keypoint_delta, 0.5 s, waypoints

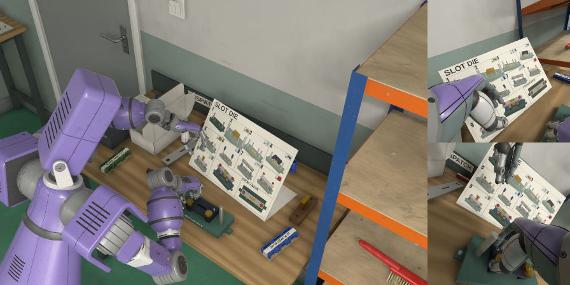R -95 1331 1174, 7 100 5, 80 -8 59, 31, tips 17 24 125, 23 69 125, 7 71 126, -10 40 66. L -71 1214 1307, 22 94 -26, -88 8 -48, 29, tips 15 -25 125, 24 -69 125, 6 -69 125, -10 -40 66. Base. Camera 1398, 0 67 74, 100 1 0

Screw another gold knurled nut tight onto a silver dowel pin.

R496501496502500502495501496t498500500i500500500m500495499r500500499 L500500499504499502496500498t500500500i500500500m500501500r500500499 B500500500
